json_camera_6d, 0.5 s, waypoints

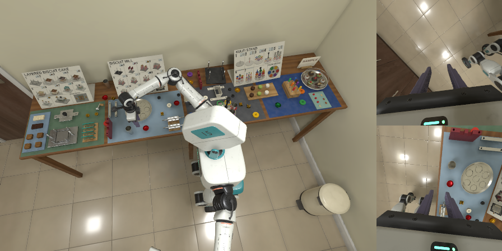R -324 -21 1274, 2 45 89, -10 -89 45, 38. L -170 687 1015, 2 45 89, 34 -84 42, 52. Base. Camera 2175, -2 -45 -89
{"right": {"position": [-0.324, -0.021, 1.274], "rotation": [-0.994, 0.100, -0.033, -0.104, -0.887, 0.450], "gripper": 0.038}, "left": {"position": [-0.170, 0.687, 1.015], "rotation": [-0.942, -0.293, 0.164, 0.336, -0.843, 0.420], "gripper": 0.052}, "base": [0.000, 0.000, 0.000]}

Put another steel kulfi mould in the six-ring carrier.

{"right": {"position": [-0.324, -0.021, 1.274], "rotation": [-0.994, 0.100, -0.032, -0.104, -0.887, 0.449], "gripper": 0.038}, "left": {"position": [-0.170, 0.687, 1.015], "rotation": [-0.942, -0.293, 0.164, 0.336, -0.843, 0.420], "gripper": 0.052}, "base": [0.159, -0.006, -0.074]}
